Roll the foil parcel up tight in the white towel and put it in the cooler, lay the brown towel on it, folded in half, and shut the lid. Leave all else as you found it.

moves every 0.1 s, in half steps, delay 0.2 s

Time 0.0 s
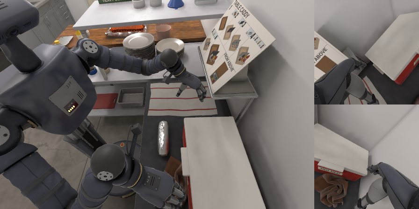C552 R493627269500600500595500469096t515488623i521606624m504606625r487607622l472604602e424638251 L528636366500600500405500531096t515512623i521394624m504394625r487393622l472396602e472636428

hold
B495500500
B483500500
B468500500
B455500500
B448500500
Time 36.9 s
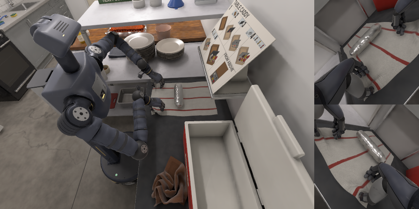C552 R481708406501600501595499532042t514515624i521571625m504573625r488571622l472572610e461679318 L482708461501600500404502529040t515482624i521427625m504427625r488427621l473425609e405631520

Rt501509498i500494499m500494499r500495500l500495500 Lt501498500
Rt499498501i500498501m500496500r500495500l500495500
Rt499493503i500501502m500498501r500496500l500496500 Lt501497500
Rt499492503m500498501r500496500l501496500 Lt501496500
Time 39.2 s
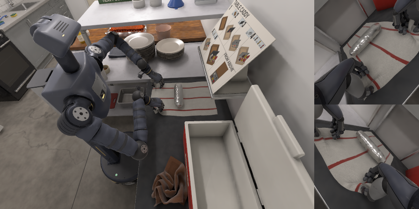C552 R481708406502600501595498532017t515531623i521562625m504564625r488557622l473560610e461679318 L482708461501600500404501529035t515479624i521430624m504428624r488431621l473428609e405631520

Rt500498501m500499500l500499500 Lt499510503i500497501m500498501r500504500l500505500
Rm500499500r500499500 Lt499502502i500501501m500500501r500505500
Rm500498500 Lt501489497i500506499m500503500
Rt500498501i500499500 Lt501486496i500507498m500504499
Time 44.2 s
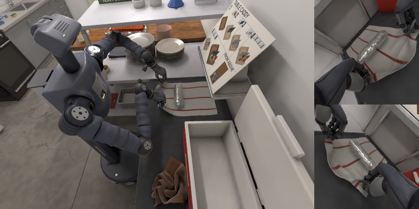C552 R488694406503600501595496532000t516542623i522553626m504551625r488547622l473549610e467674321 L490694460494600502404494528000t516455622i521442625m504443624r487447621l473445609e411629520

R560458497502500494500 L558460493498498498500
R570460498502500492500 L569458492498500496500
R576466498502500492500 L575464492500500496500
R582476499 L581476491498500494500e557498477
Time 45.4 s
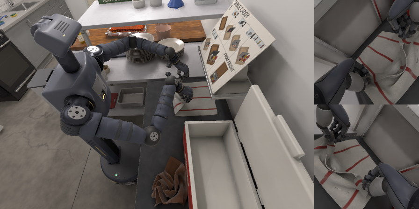C552 R531689408495600498595505532000t515542623i520553626m504551625r488547622l473549610e479658328 L532689456494600501404494527000t516455622i521442625m504443624r487447621l473445609e443634504

R512554505498500506500 L512554495504500506500
R494544504498500504500 L494544498
R478532501 L480530501500500500500
R464516502 L466516502500500500500e479498521
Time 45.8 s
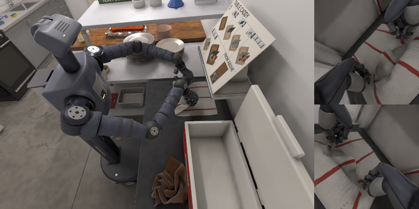C552 R538701409488599496594513532000t515542623i520554626m504551625r488547621l473549610e478659334 L539702455487599503405487527000t516455622i521442625m504443624r487447621l473445609e451639496

R458504502 L458504502
R456500502 L456496500
R454500501e493512482 L452502499
R454500503e493510484 L452502501
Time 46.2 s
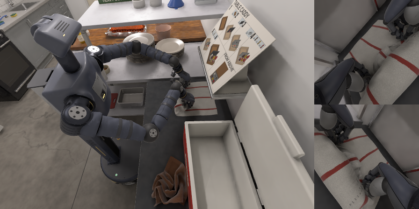C552 R532706409487599495594514532000t515542623i520554626m504551625r488547621l473549610e476663332 L533705455487599504405487527000t516455622i521441625m504442624r487447621l473445609e447640499

R452502503e491514487 L448506503
R448504505e489516489 L446510503t502489495
R448504505 L444510501
R444508507 L444512501
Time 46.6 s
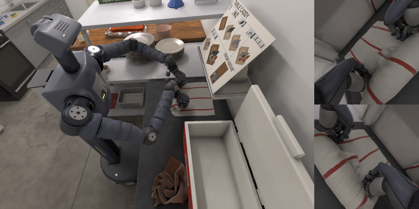C552 R523704409487599496594513532000t515543623i520554626m504551625r488547621l473549610e475665329 L524704455488599504405487527000t515453621i521441625m504442625r487447621l473445609e441638505

R446508507 L444514503
R452508507 L448516503
R458512508i500485495l500501500 L452520501t503492497
R474508505t502510496i501490496m500497497r500503500l499504500 L466522502t502498499i500511496m501506498r500499500l500499500
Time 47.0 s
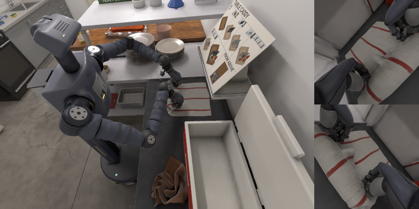C552 R514703409488599496594513532000t515543623i520555626m504552626r488547621l473549610e473667327 L515702455488599504405488527000t514450620i521439626m503440625r487447621l473445609e434637509

Rt501500500i501498498m500502499r500507500l500506500 Lt501508503i500507498m501504499r500497500l500497500
Rt500493501i500503499m500505499r500507500l500509500 Lt501514504i500504499m500503499r500496500l500495500
Rt500491502r500508500 Lt501515505r500496500
Rt500489503i499501499m500503500r500506500l500505500 Lt501517505i500505499m500504499
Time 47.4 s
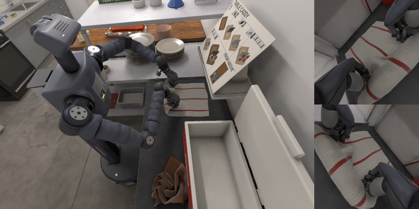C552 R508703409487599496594513532000t515544622i522555626m504554626r488549621l472552609e472669327 L510702455488599503405487527000t515450620i521439626m504439626r487446621l473444609e431637511

Rt500487503i500504500m500504500r500507500l500506500 Lt502521505i500501499m501501499r500496500l500497500
R502502502t500489502i500503500 L496512502t502519504m501499500l500497500
R508496500t500493500i500505500m500504500r500505500l500506500 L502506502t502517502i500495500m500495500r500495500l500495500
R508494500t500498499m500503500r500504500 L508494500t500505500i500495501m500495500
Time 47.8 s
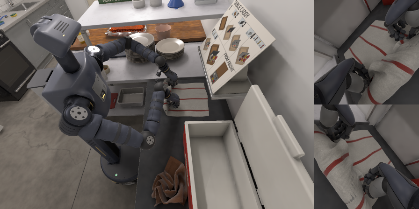C552 R508704409487599495594514532009t515534625i521558625m504559625r488558621l473560609e471669327 L509703455487599504405486527006t514463624i521442625m504442625r487441621l473439609e431637511

R506488500t500500499i500504500m500504500r500505500l500504500 L508488498t499498499i500495501m500495500r500496500l500496500
R506478500502500498500t500499499i500504500m500504500r500504500l500504500 L508478498500500498500i500495500m500495500r500496500l500496500
R506470498502500496500t500497500i500505500m500505500r500505500l500505500 L508470500498500496500t499499499i500495500m500495500r500495500l500495500
R504464496502500492500t500496500i500505500m500505500r500504500l500505500 L504464504496500492500t500501499i500495500m500495500r500495500l500495500
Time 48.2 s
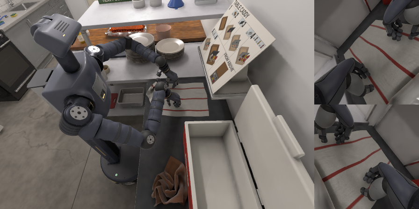C552 R509703410487599495594514532019t515529624i521563625m504563625r488564621l473566610e472668327 L510703455487599504405486527024t516476625i521437625m504437625r487436621l473434609e432637511

R496458492503500488500t500495500i500505500m500505500r500505500l500505500 L496458508497500488500t500503499i500496500m500496500r500496500
R483452485505500480500t500496500i500504500m500504500r500504500l500504500 L485452513495500482500t500504500i500496500m500496500r500496500l500496500
R473448478507500474500t500495500i500504500m500504500r500504500l500504500e498498462 L475448521491500475500t500504500i500496500m500496500r500496500l500496500
R465450476510500470500i500503500m500503500r500503500l500503500e496500458 L468448526490500471500t500504500i500496500m500496500r500496500l500496500
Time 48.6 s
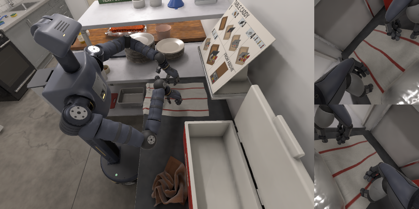C552 R510695409493600497594508532029t515525624i521569625m504569625r488569621l473571610e473667326 L511695456493600502404492528029t515475624i521431625m504431625r487431621l473429609e429635513

R467452476510500470500t500497500i500503500m500503500r500503500l500503500 L468452526492500471500t500503500i500497500m500497500l500497500
R475466483507500478500 L475466521493500478500
R485480489505500488500 L485478513495500486500
R492492494 L496492506
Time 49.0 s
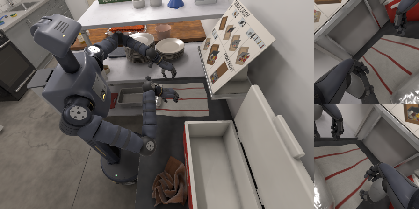C552 R504684404514599505594485532037t515521624i521573625m504573625r488574621l473576610e472667317 L506684461513599496405514527038t515479624i521427625m504426625r487426621l473424609e413630519

R500498498500500498500
R502500500 L500502498500500500500
L500500500
hold
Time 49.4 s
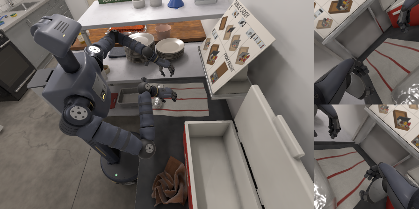C552 R503681403520598507593479531039t514520624i521574625m504574625r488575621l473577610e472667315 L504681463520598494406520527039t515480624i521426625m504426625r487426621l473423609e408628520

hold
hold
hold
hold
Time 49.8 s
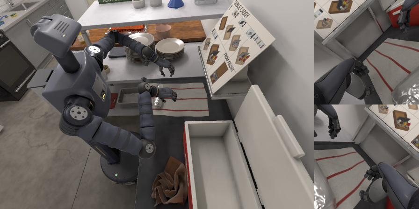C552 R503681403520598507593479531039t514520624i521574625m504574625r488575621l473577610e472667315 L504681463520598494406521527039t515480624i521426625m504426625r487426621l473423609e408628520

hold
hold
hold
hold
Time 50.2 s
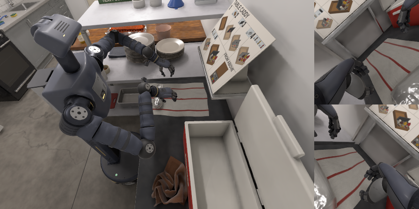C552 R503681403520598507593479532039t514520624i521574625m504574625r488575621l473577610e472667315 L504681463520598494406520527039t515480624i521426625m504426625r487426621l473423609e408628520

hold
hold
hold
R498500494t501498500i500501500m500501500r500501500l500501500 L496500494t500502500i500498500m500498500r500498500l500498500
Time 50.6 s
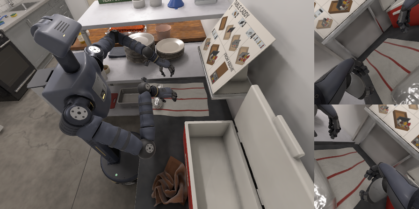C552 R503681403520598507593479532039t514520624i521574625m504574625r488575621l473577610e472667315 L504681463520598494406520527039t515480624i521426625m504426625r487426621l473423609e408628520

R497500486498500502500t501496500i500504500m500504500r500504500l500504500 L493502488500498502500t500504500i500496500m500496500r500496500l500496500
R493500476 L489502477502496504500t500506500i500495500m500495500r500494500l500495500
R492498469500502504500t500496500i500504500m500504500r500504500l500504500 L486504471502494506500t500504500i500497500m500497500r500496500
R492498465500502504500t500496500i500503500m500503500r500503500l500503500 L482504467502492508500t500507500i500494500m500494500r500493500l500494500
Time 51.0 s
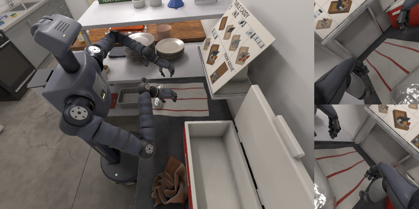C552 R502681401519598506593480532042t515518624i521575625m504575625r488576621l472578610e472667314 L503681461519598494406520526043t515482624i521424625m504424625r487424621l473422609e408628520

R490498463498500504500t500496500i500503500m500503500r500503500l500504500 L482504465502492508500t500503500i500497500m500497500r500497500l500497500e524504493
R490500461498500506500t500495500i500504500m500504500r500504500l500504500 L482504463502494506500t500509500i500491500m500491500r500492500l500495500
R490498461 L482504463502494508500t501503500i500497500m500497500r500498500
R490500461498502504500t500495500i500505500m500505500r500505500l501502500 L482504465502494508500t501510500i500490500m500491500r500491500l500492498
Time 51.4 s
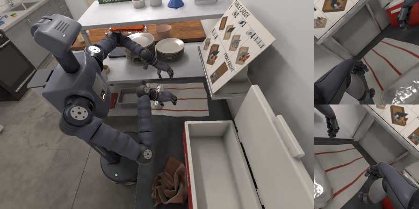C552 R501681394517598505593482531051t515514624i521580625m504580625r488580621l472583610e470667308 L500682455514599496403515521055t514488624i521418625m504418625r487417621l473415609e413630519

R490498461498502506500t500497500i500503500m500503500r500503500l500503500 L482504465502494506500t500503500i500497500m500497500r500497500l500499500
R490498463t500495500i500506500m500506500r500506500l501502500e492490465 L480508467502494506500t500509500i500491500m500491500r500491500l500494498
R490498463498500504500t500497500i500503500m500503500r500503500l500503499 L480510467502494508500t500504500i500497500m500496500r500496500l500498499
R490498461498502504500t500494500i500506500m500506500r500506500l500505498 L480514469502494506500t500506500i500494500m500493500r501493500l500493497
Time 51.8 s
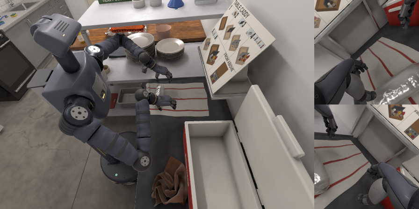C552 R499681385513599504594486530061t515509624i521585625m504585625r487585621l473587610e468666300 L496683447509600498402509517071t515496624i521410626m504410625r487410622l473409608e419633517

R490500461500502506500t500497500i500502500m500502500r500503500l499504499 L478516471502496506500t500504500i500496500
R490500465t500494500i500505500m500505500r500505500l499507498 L478516473502496506500t500504500i500495500m500496500r500496500
R492498471498500504500t500497500i500503500m500503500 L478518473502496504500t500504500i500496500m500496500r500496500l500498499
R495498482t500496500i500504500m500504500r500503500l500504498 L479526473500496504500
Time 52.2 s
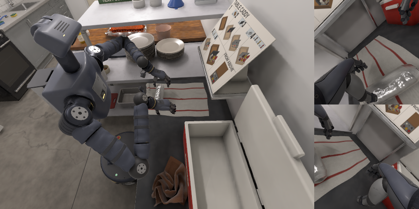C552 R496680377510599503595489530072t515504624i521590625m504590625r487591621l473590609e465665293 L491686440504600499401504513084t515502624i521404626m504404625r488403622l473404606e424636514

R497500490t500498500l500503499 L483534479500496504500l500499500
Ri500501500 L489548487
L494556492500500502500t500499500l499499500e503522490
L496554496i500501500r500501500e500518492
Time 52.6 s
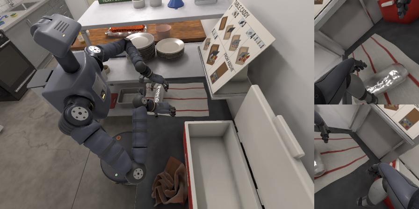C552 R495680372508600502595491530080t515499624i521594625m504594625r487594621l473593608e463663288 L487692434501600500400501510092t515506624i521400626m504400625r488399622l473401605e428641511

L498544500t500497500i500504500m500503500r500503500l500501501e496516494
L500530500t500496501i500502500m500501500e496512496
L500516500t500498500i500502500m500503500
L500506500t500495501m500501500
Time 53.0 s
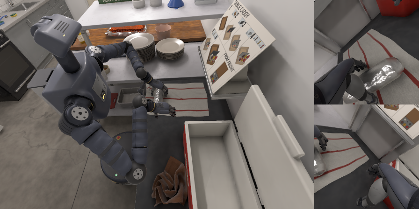C552 R495680372508600502595491530080t515499624i521594625m504594625r487594621l472596607e463664288 L486703433500600500400500510089t515505624i521401626m504400625r488400622l472401605e428646510

Lt500490501i500505501m500503500
Lt500499500i500501500m500501500
Lt500497500i500502500m500502500r500506500l500504502
Lt500507499i500504499m500507500r500507500l500503502
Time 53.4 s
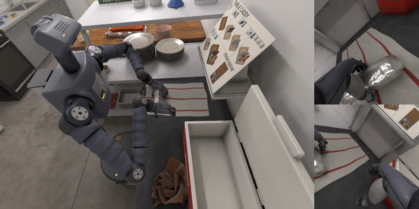C552 R495680372508600502595491530080t515499624i521594625m504594625r487594621l472596607e463663288 L486705433500600500400500510081t515499625i521404626m504403625r488402622l472402606e428647509

Lt500505499i500509499m500512500r500512500l500508503
Li500510499m500512500r500512500l500511502
Li500511500m500512500r500512500l500513501
Lt500499500i500501500m500501500r500505500l500506500
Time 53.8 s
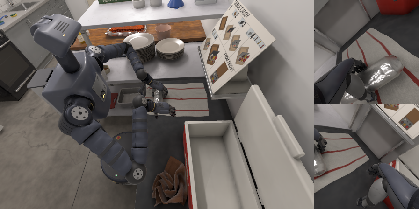C552 R495680372508600502595491530080t515499624i521594625m504594625r487594621l472596607e463663288 L486705433500600499400500510077t515501625i521410625m504410625r488410622l473408608e428647509

Lt500491501i500502500m500500499r500501500
Lt500484501i500504500m500500499r500502500
Lt501480500i500509499m500504499l500501500
hold
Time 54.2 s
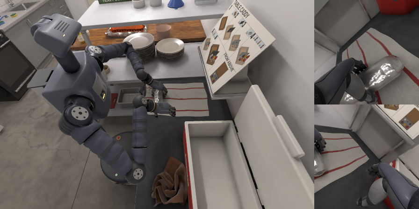C552 R495680372508600502595491530080t515499624i521594625m504594625r487594621l472596607e463663288 L486705433500600499400500510069t515501625i521417625m504417625r488418622l473418609e428647509

Li499510500m500506500l500503500
Lt501486499i499511499m500506499r500504499l500503500
Lt500485499m500507499l500504500
Li500511499
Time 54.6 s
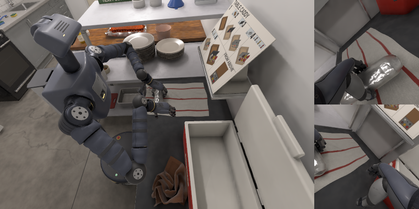C552 R495680372508600502595491530080t515499624i521594625m504594625r487594621l472596607e463663288 L486705433500600499400500510061t515494625i521418625m504418625r488418622l473419609e428647509

Lt500484499m500505500r500503500l500499500
hold
hold
hold
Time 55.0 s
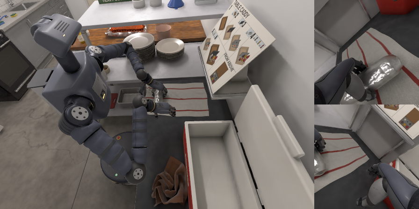C552 R495680372508600502595491530080t515499624i521594625m504594625r487594621l472596607e463663288 L486705433500600499400500510060t515495625i521420625m504420625r487420621l473421609e428647509

L498496498
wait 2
Lt499484500i500510499
L500496500
L502490500
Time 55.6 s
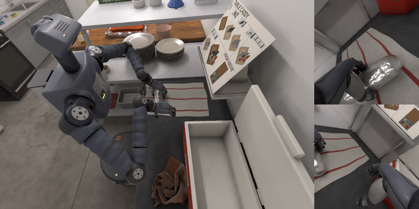C552 R495680372508600502595491530080t515499624i521594625m504594625r487594621l472596607e463663288 L486705433500600499400500510060t515494624i521420625m504420625r487420622l473420609e428647509

L506480498
L518470497
L532466494
L555468491
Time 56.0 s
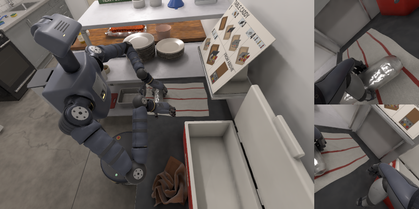C552 R495680372508600502595491530080t515499624i521594625m504594625r487594621l472596607e463663288 L487703433500600499400500510060t515495625i521420625m504420625r487420622l473420609e428646509

L575478490502502500500
L585490489502504500500e548494471
L581500487e546498469
L563508492500502500500e534502474
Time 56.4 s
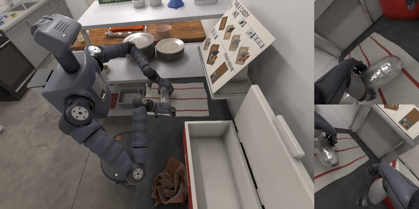C552 R495680372508600502595491530080t515499624i521594625m504594625r487594621l472596607e463663288 L500699431500600500401500511060t515495625i521420625m504420625r487420622l473420609e435645506

L538516494e519508481
R498498500 L520518497e509508488
L508518498e502508494
L502512500e500506498
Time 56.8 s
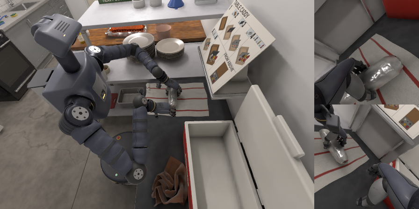C552 R495680372508600502595491530080t515499624i521594625m504594625r487594621l472596607e463663288 L513702430499600500401499512060t515495625i521420625m504420625r487420622l473420609e443646500

L500508500t499487500i500507499m500504499e500504498
Lt500496500i500502500m500501500r500501500
Lt500501500i500499500m500499500r500499500l500499500
Lt500502500i500498500m500498500r500498500l500497500
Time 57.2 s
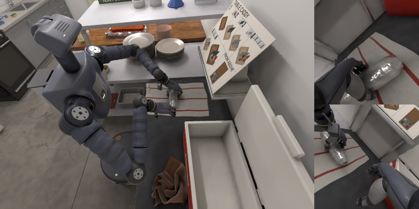C552 R495680372508600502595491530080t515499624i521594625m504594625r487594621l472596607e463664288 L514705430499600500401499512060t515495625i521420625m504420625r487420622l473420609e443647499

Lt500503500i500497500m500497500r500496500l500496500
Lt500503500i500496500m500496500r500495500
Lt501510500i500483500m500484500r500485500l500487497
Lt500510500i500485500r500486500l500487497
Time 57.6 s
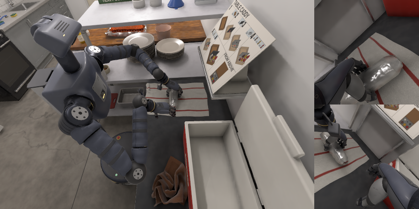C552 R495680372508600502595491530080t515499624i521594625m504594625r487594621l472596607e463663288 L514704430500600500401500512067t515499625i521417626m504417625r487417622l473417609e443647499

Lt500505499
Lt500498500r500496499
Ll500498499
hold
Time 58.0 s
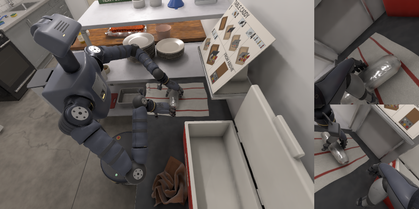C552 R495680372508600502595491530080t515499624i521594625m504594625r487594621l472596607e463663288 L513704430500600500401500512091t515507624i521401626m504402626r487402622l473403606e443647499

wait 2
Ll499498499
L502502500
hold
L500500500
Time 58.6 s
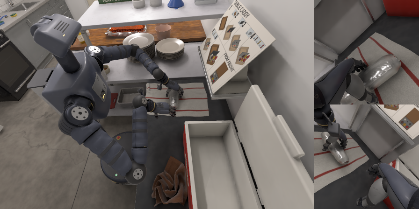C552 R495680372508600502595491530080t515499624i521594625m504594625r487594621l472596607e463663288 L513705430500600500401500512088t515505625i521401626m504402625r487401621l473403606e443647499

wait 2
R490504505 L500484506
R475508511 L499466512
R461514522 L495448522500502500500
R450520531500502502500 L484438533500504500500
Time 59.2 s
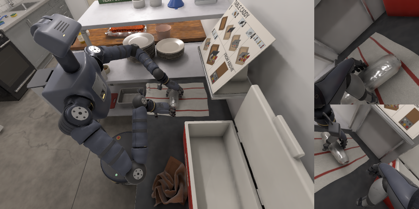C552 R494681373508600502595491530080t515499624i521594625m504594625r487594621l472596607e463664289 L514704430500600500401500512088t515505625i521401626m504402625r487401621l472403606e443647500

R451522543500502504500 L465448546500506500500
R459520552500500504500e511524557 L445470557500510500500
R467518556498500504500e514520563 L430486564500512500500i500501500
R471518558498502506500e512520569 L420496568500514500500
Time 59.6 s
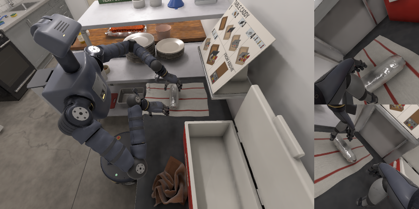C552 R485685379507600502595493529080t515499624i521594625m504594625r487594621l472596607e463670296 L510692437500600500401500515088t515505625i521401626m504402625r487401621l472403606e437640506

R471518558500502508500 L416500569500516500500
R471518556500502506500 L418502567500514502500r500501500l500498499
R475520555500500504500 L425508558500512502500t500495501i500502500m500501500
R479524551500500504500 L433514544500510500500t500497500m500503500r500503500l499500500
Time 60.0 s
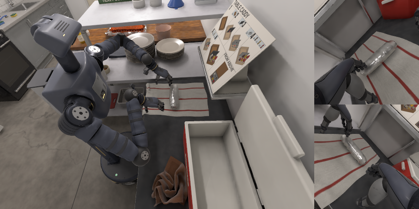C552 R477689391503600501596497528080t515499624i521594625m504594625r487594621l472596607e465674311 L493690451501600501403501525088t515505625i521402626m504402625r487401621l472403606e416632518

R484528541 L442524529498506500500t500497500i500501500m500501500l499500500
R486530533 L455532515t500493501i500503501m500502500r500503500l500501500
R491524524500500500500 L470528506t500501500i500500499m501500500
R495516516 L480518501t500495500i500503500m500502500
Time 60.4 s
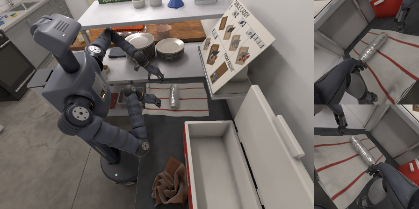C552 R472694402500600500596500528080t515499624i521594625m504594625r487594621l472596607e463678322 L477693461501600500405501532083t515501625i521404626m504403625r487404621l472405607e397624522

L490508499t500502499i500500499
L498502500t500497500i500501501m500502500
Lt500503499i500499500
R500500500
